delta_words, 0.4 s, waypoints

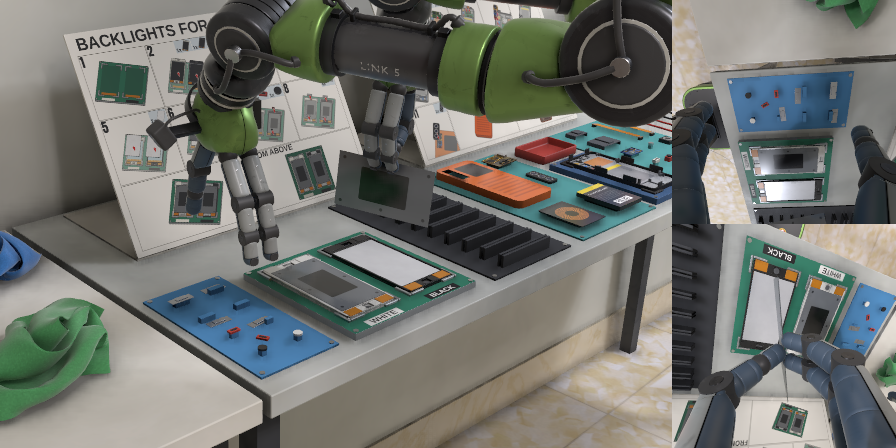R 72 415 1176, -13 98 -17, -43 -21 -88, 0, tips 0 -7 144, 12 6 146, -12 6 146. L -107 433 1005, 0 100 0, -56 1 83, 126, tips 0 75 145, 12 -74 147, -12 -74 147. Base. Camera 1366, 1 39 92, 100 -3 0

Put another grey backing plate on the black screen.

R left 11 down 44 near 14 tipnear 4 cw 18t500509496i500492497m500492497 L right 0 tipaway 0 B500500500
